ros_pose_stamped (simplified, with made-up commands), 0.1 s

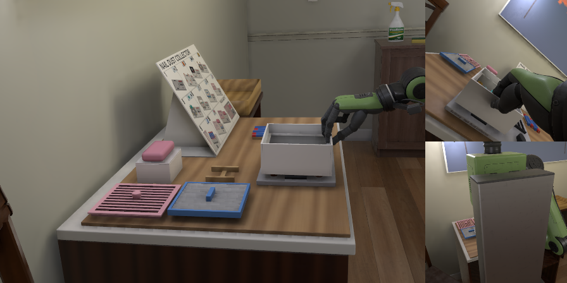R 353 -204 881, 48 -2 -88, 87 10 47, 0, tips 15 41 124, 23 54 125, 6 53 126, -11 43 56. Base. Camera 327 945 1238, 26 -92 -30, -97 -25 -6
pose: {position: {x: 0.3534, y: -0.2043, z: 0.8808}, orientation: {x: 0.653, y: 0.716, z: 0.160, w: 0.188}}
gripper: {position: 0.0000}
thumb: {thumb_x: 0.0150, thumb_y: 0.0407, thumb_z: 0.1238}
index: {index_x: 0.0230, index_y: 0.0541, index_z: 0.1252}
middle: {middle_x: 0.0060, middle_y: 0.0533, middle_z: 0.1258}
ring: {ring_x: -0.0108, ring_y: 0.0428, ring_z: 0.0555}
base: {forward: 0.0000, left: 0.0000, turn_left: 0.000}

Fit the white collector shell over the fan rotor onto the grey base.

pose: {position: {x: 0.3534, y: -0.2041, z: 0.8811}, orientation: {x: 0.652, y: 0.717, z: 0.161, w: 0.189}}
thumb: {thumb_x: 0.0200, thumb_y: 0.0757, thumb_z: 0.1048}
index: {index_x: 0.0188, index_y: 0.0331, index_z: 0.1142}
middle: {middle_x: 0.0040, middle_y: 0.0283, middle_z: 0.1088}
